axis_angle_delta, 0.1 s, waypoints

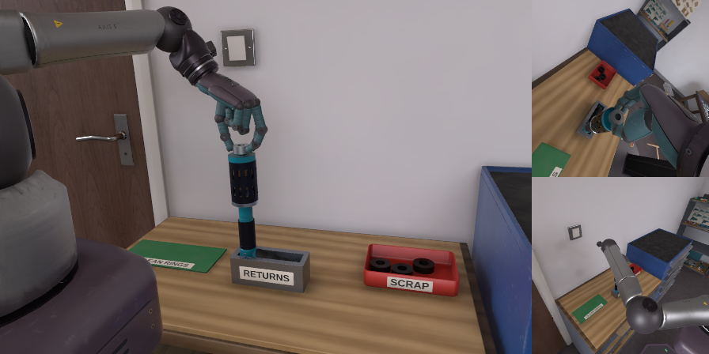R 598 11 293, 1 1 -100, 4 -100 -1, 24, tips 14 26 124, 24 66 126, 7 64 125, -10 43 56, -22 42 51. Base. Camera -117 -279 466, 90 31 -30, 31 -95 -5

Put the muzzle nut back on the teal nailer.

position: -0.2 -0.1 -0.2; rotation: 0.00 0.02 -1.00 59.2; gripper: 0.9; thumb: 0.2 1.4 -0.3; index: -0.1 -0.8 -0.2; middle: 0.0 -0.6 -0.2; ring: 0.0 0.0 0.0; little: 0.1 -0.1 0.0
base: 0.0 0.0 0.0
